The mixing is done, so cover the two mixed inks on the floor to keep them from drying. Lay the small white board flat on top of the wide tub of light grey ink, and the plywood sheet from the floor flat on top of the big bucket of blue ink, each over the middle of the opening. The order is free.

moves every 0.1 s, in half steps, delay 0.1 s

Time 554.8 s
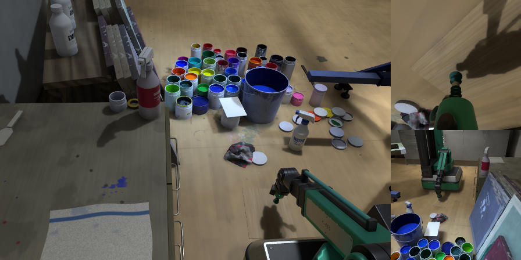C544 R604789445499600504458504409040e606728422

R500528497
R500522497
R500514500
R500508500
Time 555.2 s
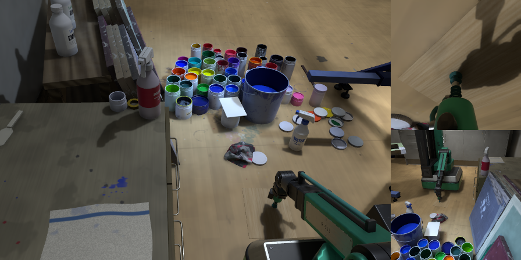C544 R604795444500600500458500409000e606733423

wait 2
R500506500
R500496503
R500484506
R501468516
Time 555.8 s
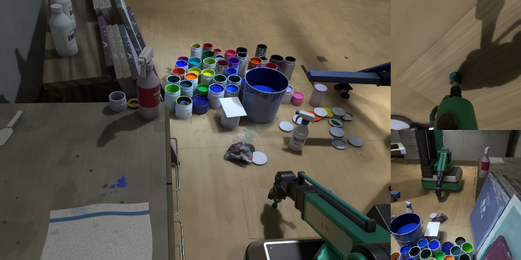C544 R604795444500600500458500409000e606733424

R501456527503502500500
R501444541513506501500
R503436554521512504500
R503438559521514504500
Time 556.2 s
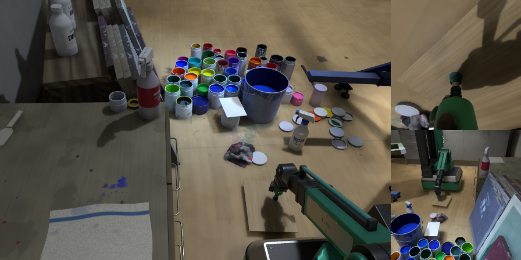C544 R604786450500600504456504410000e606726427

R501444558517514503500
R501456547507510501500
R503470534497508500500
R501484518
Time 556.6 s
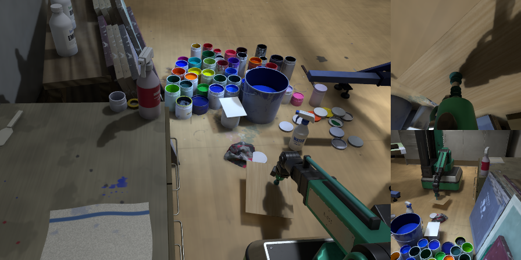C544 R604774462499599515448512416000e607717432

hold
hold
hold
R499484513506504503500
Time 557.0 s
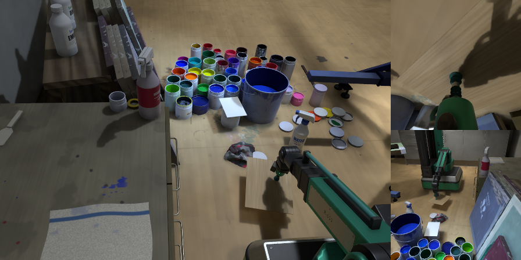C544 R604772464499599514446511416000e607715435

R497466528513508504500
R497450545523514506500
R497440557527518507500
R497430568525520509500
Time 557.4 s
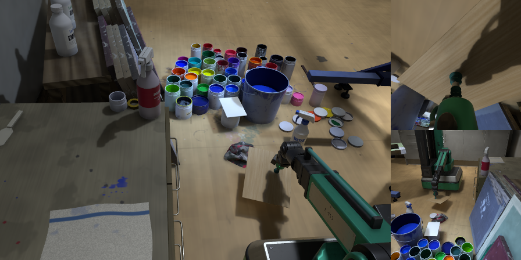C544 R604764472497597526439519423000e607710436

R498426575520520509500
R500428579513520510500
R500430585506522508500
R501434586503522508500
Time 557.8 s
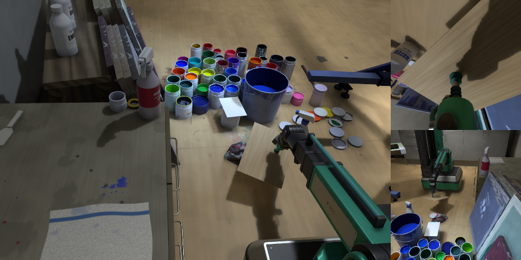C544 R603749488496592538427523436000e607699444

R501436589503520508500
R503442591503520508500
R505446596503522508500
R508452599503522508500
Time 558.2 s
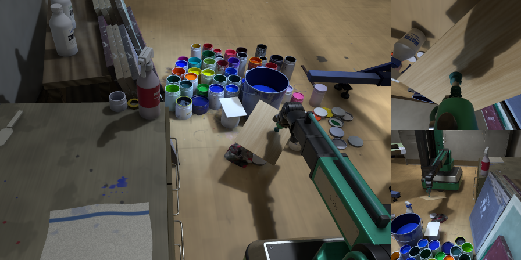C544 R604735508497592540416519449000e607689461

R508458599503520508500
R510464600504520510500
R513468603504522510500
R517472605503522508500
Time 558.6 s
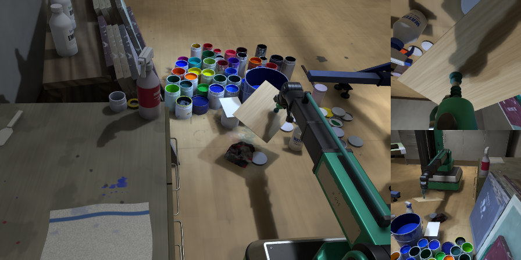C544 R606726530497591542408514464000e608681482

R517478605503520508500
R518484606499520510500
R520486605491520508500
R521490603482520507500
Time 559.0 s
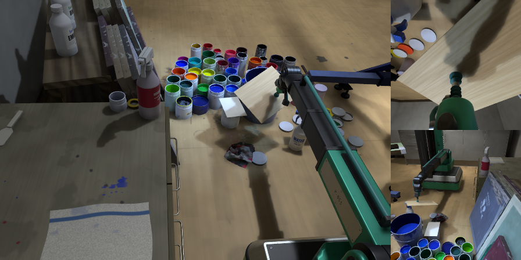C544 R609722550498590543403508477000e611678504

R522496599475520506500
R522504593470520504500
R524508592467520504500
R522516591467520504500
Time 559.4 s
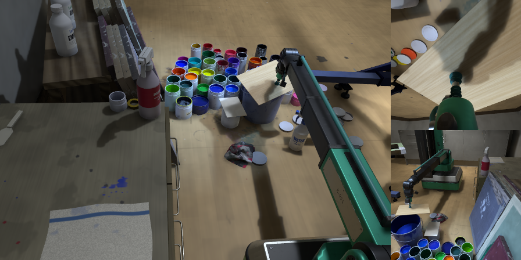C544 R614722574499597523400501493000e614674534

R522524591469518503500
R522536579476512501500
R521542564483506500500
R514540540492502500500
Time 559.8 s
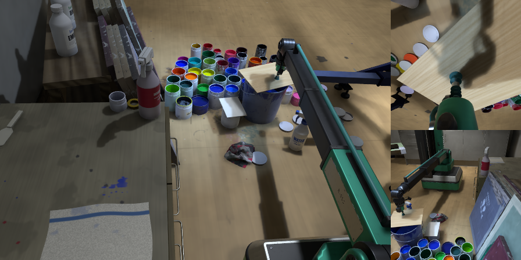C544 R619728593500600503400499505000e618678564

R507532521
R503524511
R501518507
hold
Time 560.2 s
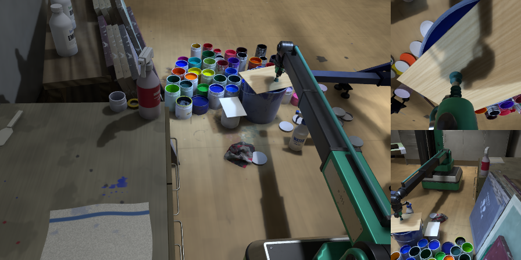C544 R620735597500600500400500505000e620685572

R500502500
hold
hold
R500502500500500500530
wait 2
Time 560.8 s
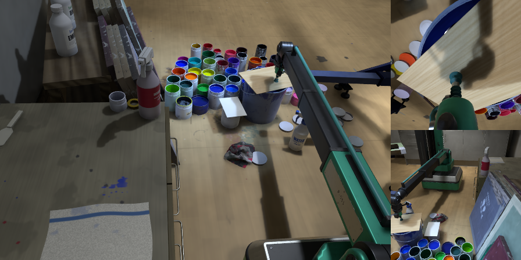C544 R620735598500600500400500505000e620685572

hold
hold
hold
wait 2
R500496500
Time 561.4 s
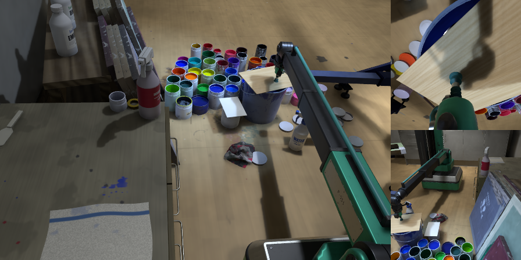C544 R620736598500600501400500505040e620686572

R500490500
R500480497
R499470496503500500500
R500454492510500499500
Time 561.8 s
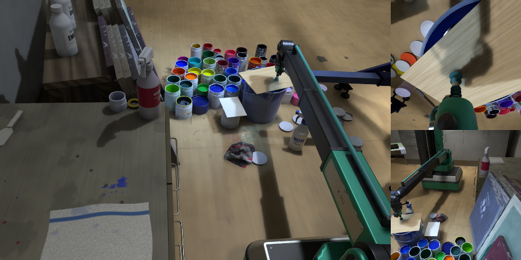C544 R620732597500600501400500505040e620684572

R501440484517500500500
R500428472523500500500
R499422459530500499500
R497424449533500499500
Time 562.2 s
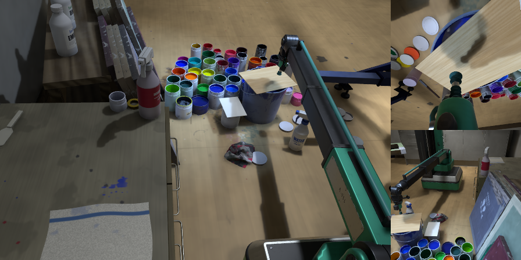C544 R621719593500599515400499505040e620673563

R499436448528500500500
R499450453523500500500
R500464463517500500500
R500482477511500500500
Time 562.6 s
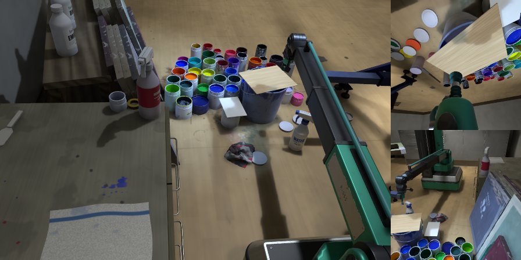C544 R620706582500594534400498505040e620662542

hold
hold
R500500500
hold
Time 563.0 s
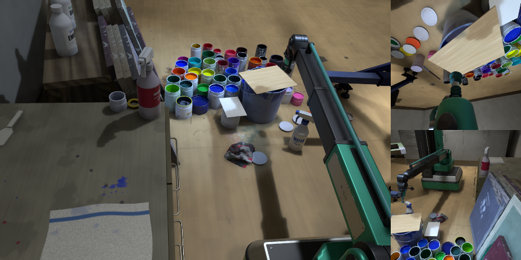C544 R620704580500593537400498505040e620661537

hold
hold
hold
hold
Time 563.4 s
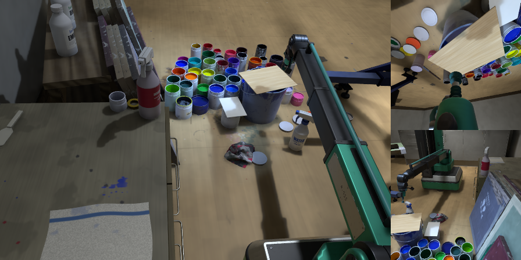C544 R620704580500593537400498505040e620661537

hold
hold
hold
hold
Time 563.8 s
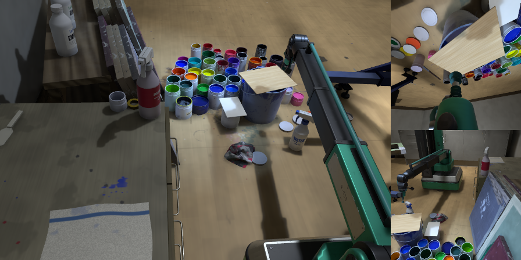C544 R620704580500593537400498505040e620661537

done
